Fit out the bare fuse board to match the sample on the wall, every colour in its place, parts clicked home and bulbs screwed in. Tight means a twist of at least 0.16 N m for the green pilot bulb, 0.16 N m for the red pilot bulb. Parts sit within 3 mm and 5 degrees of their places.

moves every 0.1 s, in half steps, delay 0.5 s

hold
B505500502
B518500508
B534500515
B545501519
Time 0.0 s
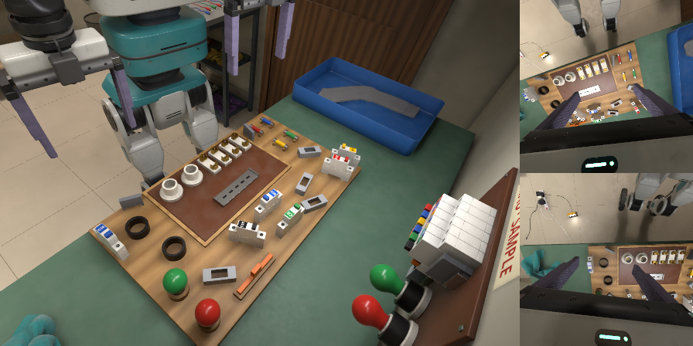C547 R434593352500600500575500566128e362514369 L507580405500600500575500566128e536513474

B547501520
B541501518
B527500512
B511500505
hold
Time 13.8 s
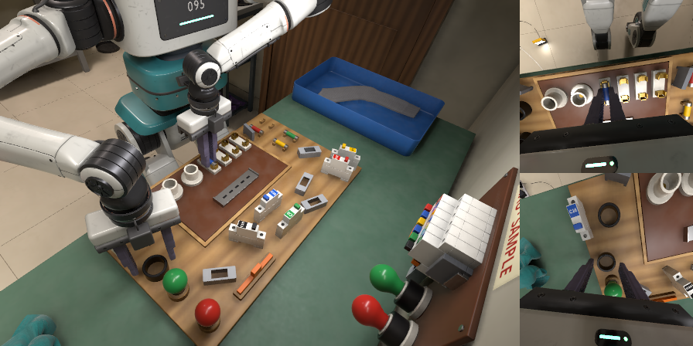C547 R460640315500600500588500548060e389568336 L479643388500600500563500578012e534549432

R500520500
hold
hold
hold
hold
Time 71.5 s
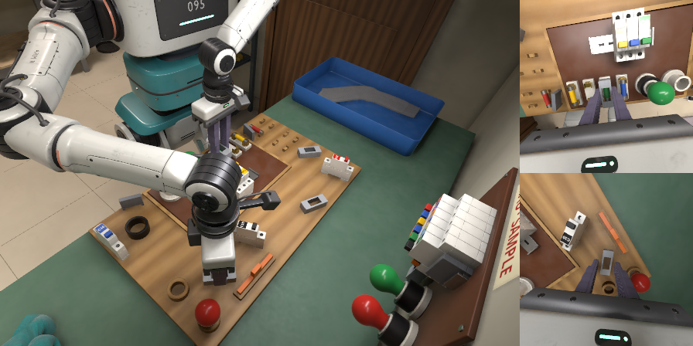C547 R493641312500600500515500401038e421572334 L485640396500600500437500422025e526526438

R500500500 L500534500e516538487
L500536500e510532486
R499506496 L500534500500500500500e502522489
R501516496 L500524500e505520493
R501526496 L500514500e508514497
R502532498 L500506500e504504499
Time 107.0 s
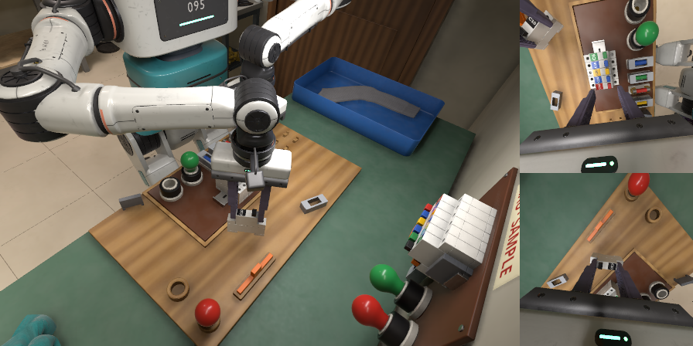C547 R505624337500600500400500500044e429563335 L507625385500600500424500565053e551547447

R484488523502430500500 L500532591502516500500
R486488523502430500500 L501536575502512502500e521510539
R485486521500430500500 L500534549502508502500
R483486521500430500500 L500528524502504500500
R483488521500430502500
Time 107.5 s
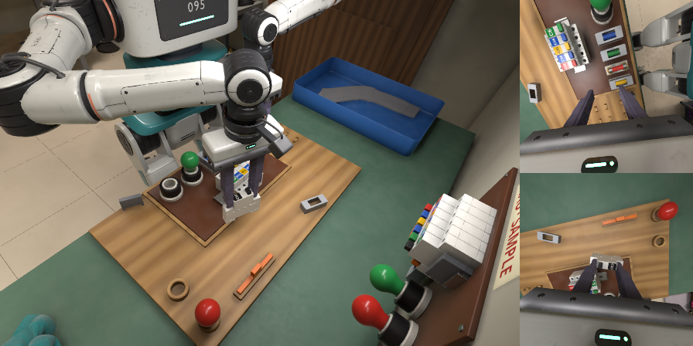C547 R500619343500600500422500438044e426561335 L507629411500600499435501576060e562547463

R483488521500428502500 L500504502
R486486523500428500500
R486486523500430500500 L500500500
R484488523500430500500
R483498521502430500500e492498499
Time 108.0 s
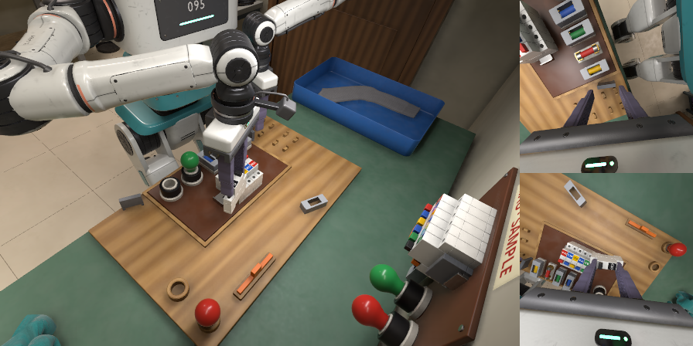C547 R496615349500600500477500403044e423561334 L507637425500600500441500581060e565550468

R485516521502430502500e489506498
R487540519500438500500e489518498
R490568514500454500500e491534497
R493578509500472500500e491534497
R497564505500486500500
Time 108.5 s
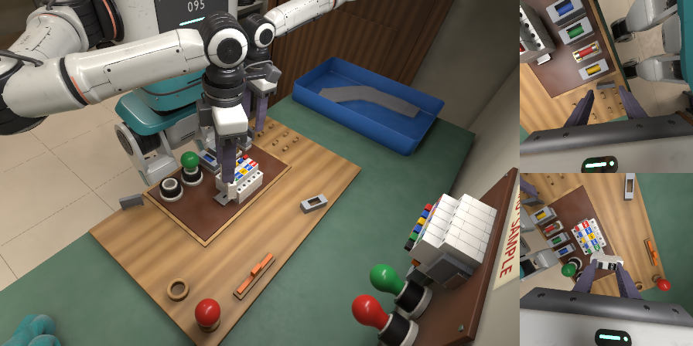C547 R492612355500600500543500410044e421561334 L507637425500600500441500581060e565550468

R498540502
R500518500
hold
hold
R502500502
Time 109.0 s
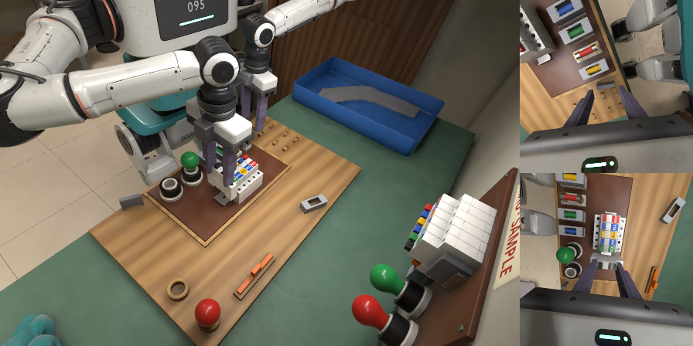C547 R489627359500600500577500436044e419567333 L507637425500600500441500581060e565550468

R505502505
R508504509
R508506509
R505510505
R500514502
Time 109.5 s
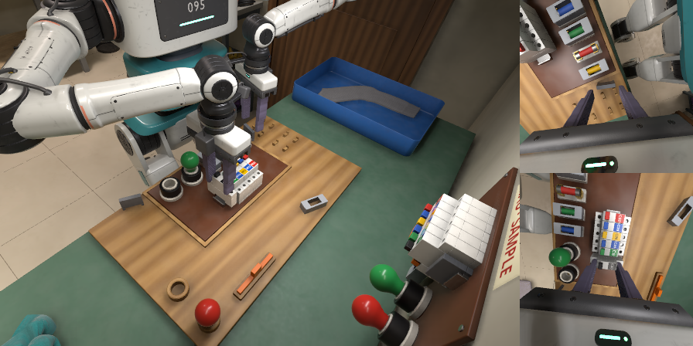C547 R489631359500600500577500437044e419569333 L507637425500600500441500581060e565550468

R500518500
R500522500
R500522500
R500528498
R500530498
